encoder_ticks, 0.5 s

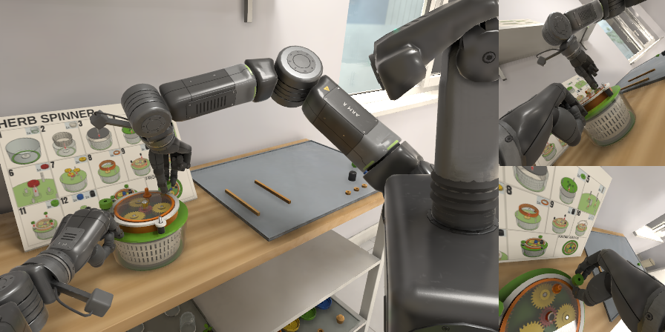R joints 137 15 -123 78 99 -101 125, 574 -173 131, 0 0 -100, 24 -97 0, 22, tips 14 26 124, 25 65 127, 7 62 126, -10 43 56, -22 42 51. L joints 103 38 -102 85 14 33 75, 578 -7 96, 15 -75 -64, -12 63 -77, 0, tips 21 -44 80, 17 -51 125, 6 -44 74, -10 -40 66, -22 -39 60. Torso joints 176. Base. Camera 182 385 467, 30 -86 -40, -94 -34 2
3601,2221,653,2938,3176,896,3467,22,14,26,124,25,65,127,7,62,126,-10,43,56,-22,42,51,3216,2479,886,3012,2205,2428,2902,0,21,-44,80,17,-51,125,6,-44,74,-10,-40,66,-22,-39,60,176,0,0,2048

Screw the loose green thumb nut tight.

3633,2444,712,3182,3006,1214,2953,32,14,24,124,24,70,126,6,71,125,-10,39,64,-22,39,56,3216,2477,884,3011,2204,2427,2902,0,21,-44,80,16,-52,125,6,-43,74,-10,-41,67,-22,-39,59,174,0,0,2048
